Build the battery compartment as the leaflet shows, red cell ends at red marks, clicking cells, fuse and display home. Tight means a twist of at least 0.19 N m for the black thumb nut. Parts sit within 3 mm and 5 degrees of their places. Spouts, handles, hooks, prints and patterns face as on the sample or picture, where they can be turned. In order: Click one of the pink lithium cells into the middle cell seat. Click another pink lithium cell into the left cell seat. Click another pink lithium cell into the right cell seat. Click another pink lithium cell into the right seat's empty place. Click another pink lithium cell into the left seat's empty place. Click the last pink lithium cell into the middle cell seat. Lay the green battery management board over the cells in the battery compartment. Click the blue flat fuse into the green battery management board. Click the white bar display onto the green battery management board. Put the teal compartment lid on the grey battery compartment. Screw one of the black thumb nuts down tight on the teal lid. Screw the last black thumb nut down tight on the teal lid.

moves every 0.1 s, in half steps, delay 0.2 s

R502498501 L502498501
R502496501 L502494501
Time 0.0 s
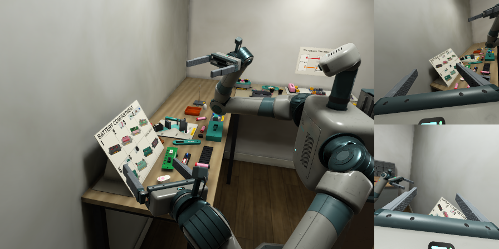C525 R514562509425507435434492575128e553628596 L480601401451507587587513548128e560665354

R502488501e500494500 L502488501e499490502
R504478501e500484500 L502478501e499480502
R504466501e502472499 L504466501e499468502
R504454501e499462498 L504454501e499456502
R502444501e499450498 L502442501e498446501
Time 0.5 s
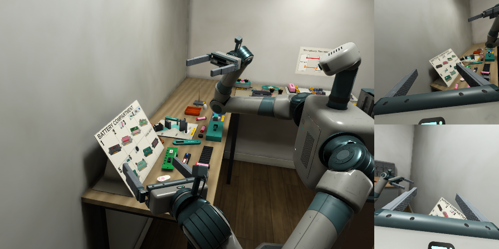C525 R513560509425507435434492575128e553627596 L480599401451507587587513548128e559664354

R502434501e497440497 L502432501e496436499
R502430501e498436499 L502430501e493434498
R502434501e498440499 L502434501e496438499
R502438501e499446498 L502438501e496442501
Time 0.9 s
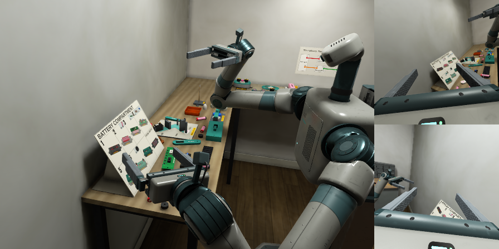C525 R514552509425507435434492575128e552619596 L480591401451507587587513548128e559656354

R502442501e499448498 L502440501e499444502
R504442501e499448498 L502440501e499444502
R504444501e502450499 L502444501e499446502
R504442501e500448500 L502442501e499444502
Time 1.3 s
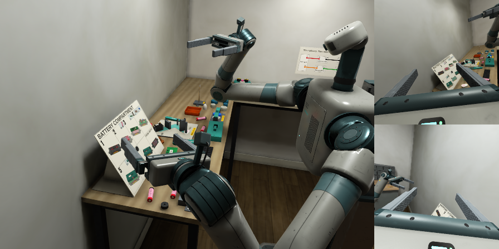C525 R513542509425507435434492575128e552608596 L480581401451507587587513548128e559646353

R502440501e500448500 L502442501e499444502
R502442501e502450499 L502442501e499444502
R502442501e502450499 L504442501e499444502
R502442501e500448500 L504440501e499442502
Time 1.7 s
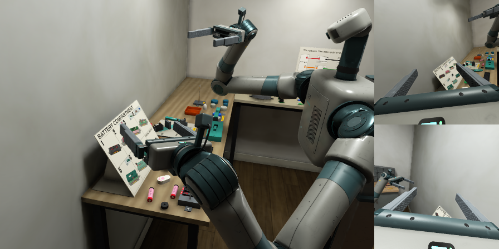C525 R514533509425507435434492575128e552599596 L480572401451507587587513548128e559637353

R502440501e499448498 L504440501e499442502
R504440501e500448500 L502440501e499442502
R504440501e499446498 L502438501e498440501
R504442501e502448499 L502440501e499442502
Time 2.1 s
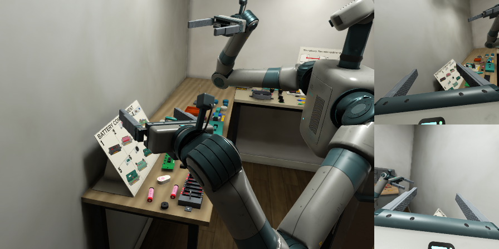C525 R513523509425507435434492575128e552590596 L480562401451507587587513547128e559628353

R502440501e500446500 L502438501e496440501
R502442501e500448500 L502442501e497444503
R502444501e500452500 L502444501e499446502
R504444501e499452498 L502444501e499446502
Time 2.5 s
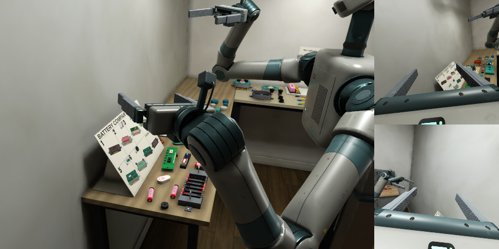C525 R514514509425507435434492575128e552580596 L480553401451507587587513548128e559618353

R504446501e502454499 L502446501e499446502
R504452501e504458499 L504452501e501450504
R503462503e504470501 L504462501e504460505
R503474503e504482499 L504474501e501472504
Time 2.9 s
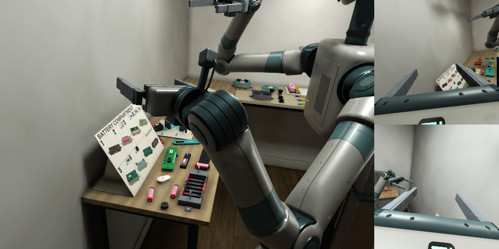C525 R514505509425507435434492575128e552572596 L480544401451507587587513548128e559609353

Re502492499
hold
hold
hold
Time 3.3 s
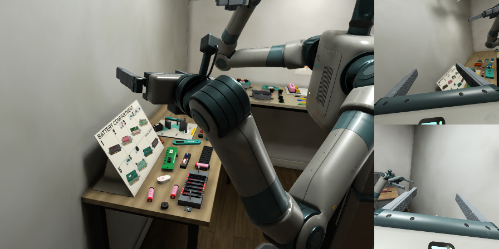C525 R514500510425507435434492575128e553567596 L480539401451507587587513547128e560604354

hold
R496510524501506496460
R487526549501512489460
R477552579502518485472
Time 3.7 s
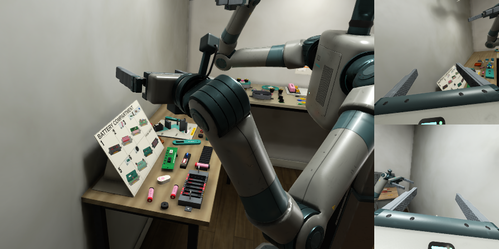C525 R513500509425507435434492575128e553567596 L480539401451507587587513548128e560604354

R470572598503520482500 L503496503
R467590609503520480500
R467596611503520480500
R470602608503520480500
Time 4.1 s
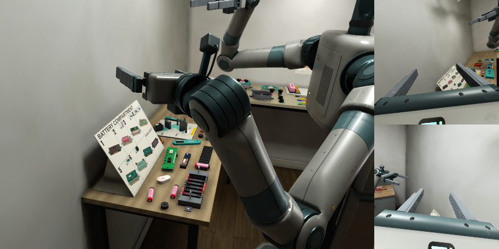C525 R510507519420513441440496580085e559570602 L480539400451507587587513547128e560604354

R472604606503520482500
R476606605503520482500
R479608602503520482500
R483612601503520480500e588558525
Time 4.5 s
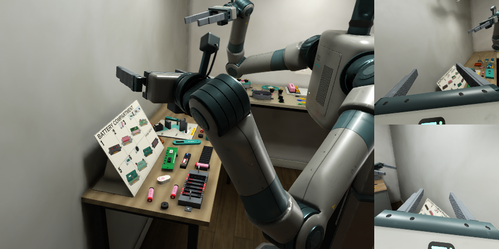C525 R504524537416523450449501586085e573581611 L480539401451507587587513547128e560604354

R487614599503520480500
R491616598503520480500
R496618595505520482500
R501620591505520482500
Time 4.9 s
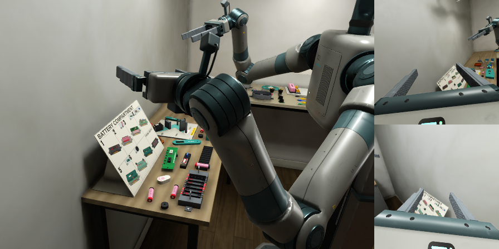C525 R501542554414532459458504591085e589591616 L480539401451507587587513547128e560604354

R509622589503522482500
R514624585503522480500
R521626581503520480500
R528628577503520480500e583546491
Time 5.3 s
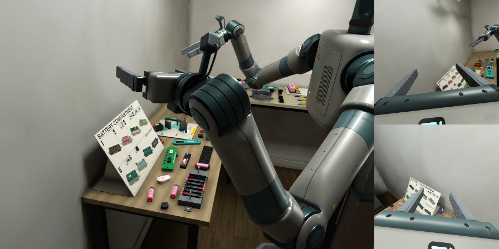C525 R500561569414541470469506595085e604599619 L480539401451507587587513547128e560604354

R535628573505520482500
R544630567505520482500
R549628563503520480500
R556628557503520480500
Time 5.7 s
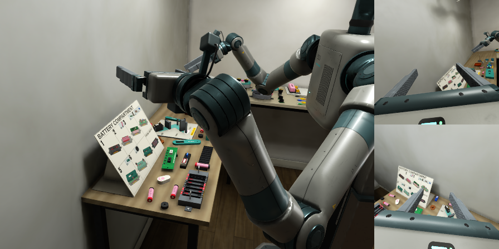C525 R504582582416551480481508598085e619606618 L480539401451507587587513547128e560604354

R561628553503522480500
R568628547503520480500
R570628542505520480500
R574626539505520482500
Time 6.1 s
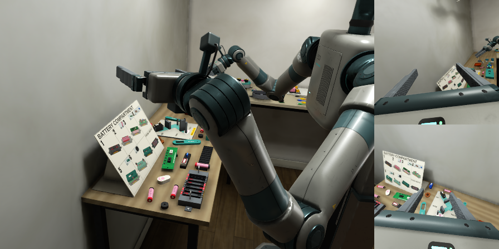C525 R512604592420559489492508599085e633613614 L480539401451507587587513547128e560604354

R577626536505520482500
R578626534503520480500
R578624532503520480500
R574618527503520480500
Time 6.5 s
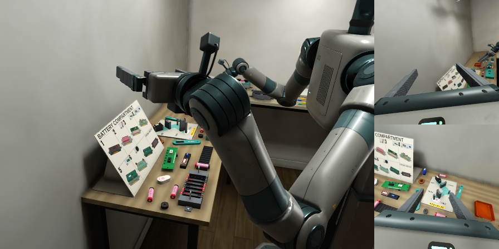C525 R523625598426567499504506600085e648619608 L480539401451507587587513547128e560604354

R567610525503520480500
R555592520503520480500
R542572515503520482500
R525544507502514487500
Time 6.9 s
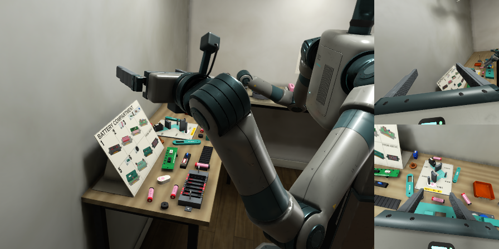C525 R535644603434575508516504599085e659624600 L480539401451507587587513547128e560604354

hold
hold
hold
hold
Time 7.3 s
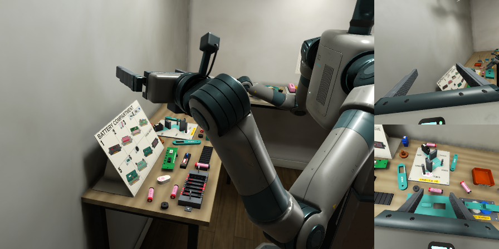C525 R540654605441580514524501597085e661626596 L480539401451507587587513548128e560604354

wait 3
R504498501
hold
hold
R502498499
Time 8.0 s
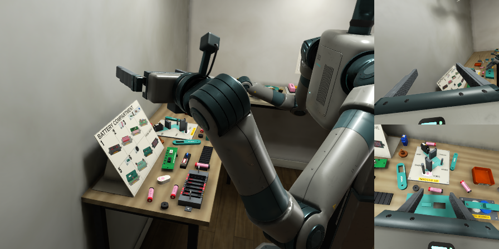C525 R540654605442580514525500597085e661626596 L480539401451507587587513548128e560604354

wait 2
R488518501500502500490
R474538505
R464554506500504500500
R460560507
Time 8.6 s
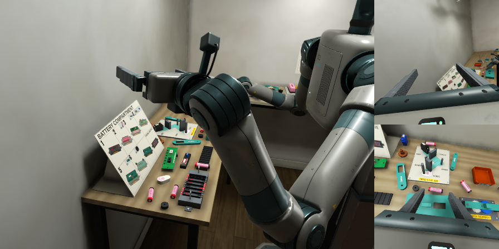C525 R539655605442580515525500597075e660626596 L480539401451507587587513548128e560604354

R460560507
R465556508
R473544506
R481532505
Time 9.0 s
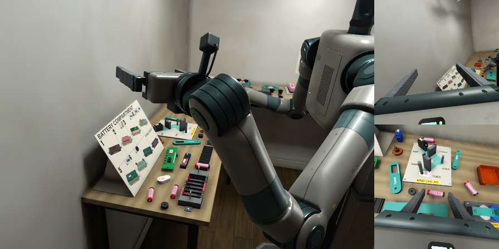C525 R533665606442580515526500596075e655630593 L480539401451507587587513548128e560604354

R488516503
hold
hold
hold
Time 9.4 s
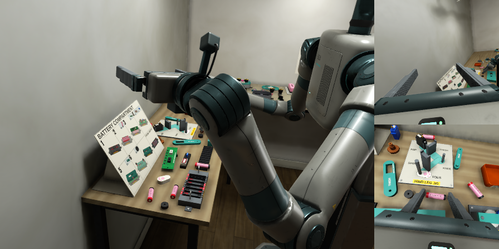C525 R529671607442580516526500596075e652632591 L480539401451507587587513548128e560604354

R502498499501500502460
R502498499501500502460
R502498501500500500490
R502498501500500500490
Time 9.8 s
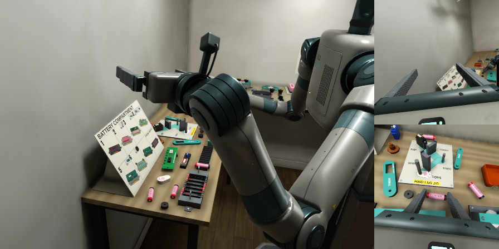C525 R529671607442580516526500596067e652632591 L480539401451507587587513548128e560604354

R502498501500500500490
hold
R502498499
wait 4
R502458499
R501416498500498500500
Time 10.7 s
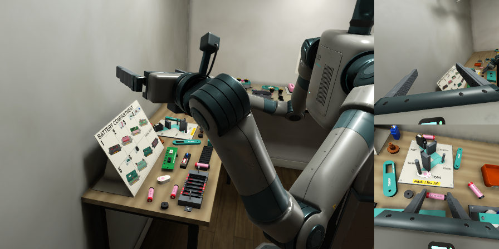C525 R529671607442580516526500596067e652632591 L480539401451507587587513548128e560604354

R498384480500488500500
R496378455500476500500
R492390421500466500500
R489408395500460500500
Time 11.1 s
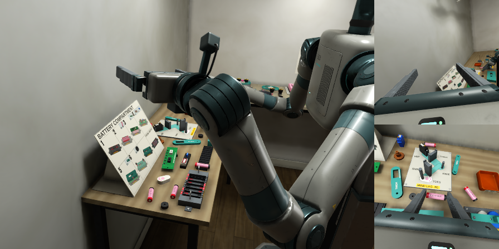C525 R529658605441580514523500597067e651630594 L480539401451507587587513548128e560604354

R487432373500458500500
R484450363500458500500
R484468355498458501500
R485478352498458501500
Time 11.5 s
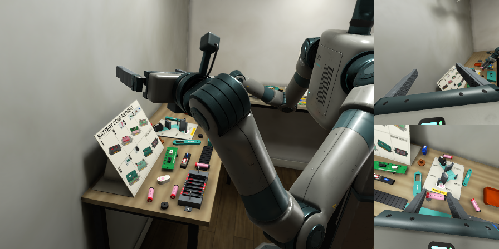C525 R527644589440580502502500600067e645625602 L480539401451507587587513548128e560604354

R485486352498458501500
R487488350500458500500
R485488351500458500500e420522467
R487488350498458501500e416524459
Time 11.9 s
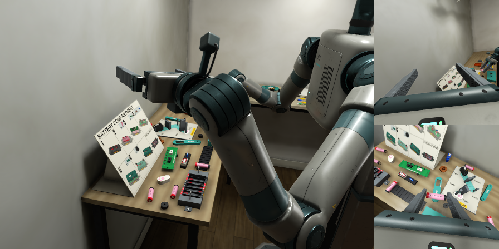C525 R524641565441580488479500598067e635626601 L480539401451507587587513548128e560604354

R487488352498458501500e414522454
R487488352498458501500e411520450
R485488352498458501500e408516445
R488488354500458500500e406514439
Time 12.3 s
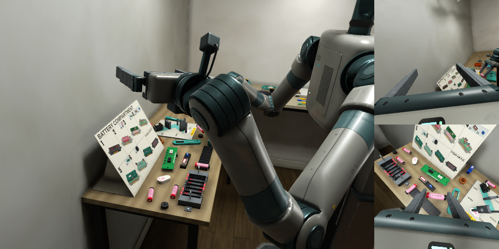C525 R521639541445580474457500590067e622629596 L480539401451507587587513548128e560604354

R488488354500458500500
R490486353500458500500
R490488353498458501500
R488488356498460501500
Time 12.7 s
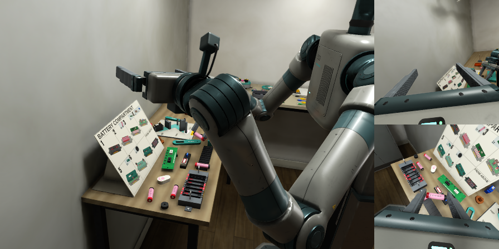C525 R518638517453580463437500578067e607632586 L480539401451507587587513548128e560604354

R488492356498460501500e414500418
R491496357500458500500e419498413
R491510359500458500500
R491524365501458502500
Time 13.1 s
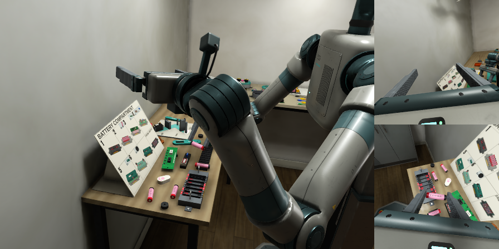C525 R516637493463580453421500562067e592632574 L480539401451507587587513548128e560604354

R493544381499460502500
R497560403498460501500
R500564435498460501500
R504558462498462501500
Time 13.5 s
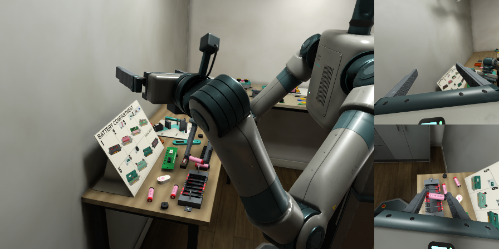C525 R514641471475580446409500541067e582632561 L480539400451507587587513548128e560604354

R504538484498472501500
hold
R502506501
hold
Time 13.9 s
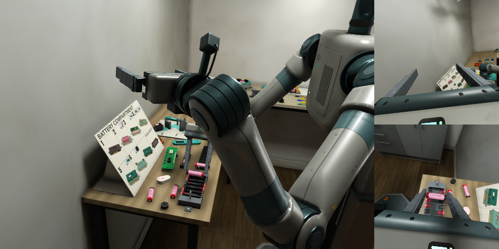C525 R514650464486580441403500523067e579631558 L480539401451507587587513548128e560604354

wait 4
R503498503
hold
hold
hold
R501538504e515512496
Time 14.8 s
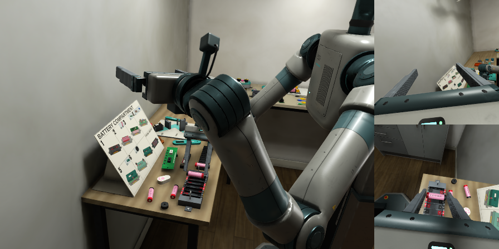C525 R514651464487580441402500521067e579631559 L480539401451507587587513548128e560604354

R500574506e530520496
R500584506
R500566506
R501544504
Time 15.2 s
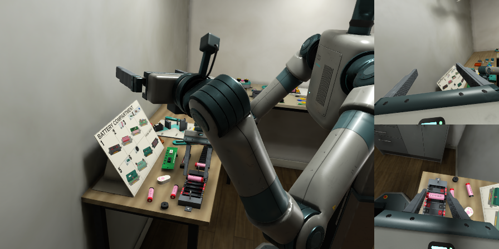C525 R514658464487580441402500521067e581632558 L480539400451507587587513548128e560604354

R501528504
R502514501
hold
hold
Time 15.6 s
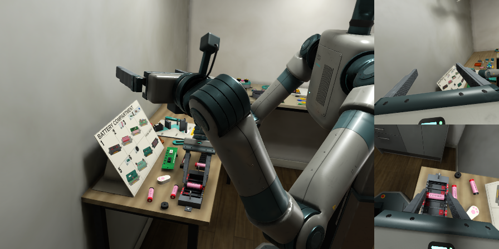C525 R513666465487580441402500521067e585634558 L480539401451507587587513548128e560604354

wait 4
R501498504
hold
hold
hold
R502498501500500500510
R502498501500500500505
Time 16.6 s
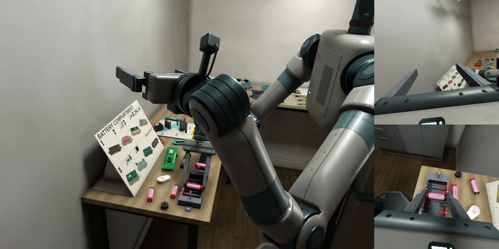C525 R513666465487580441402500521067e585634559 L480539401451507587587513548128e560604354

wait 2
R502496501
R502490501
R502486501502500501500
R503488503514500498500
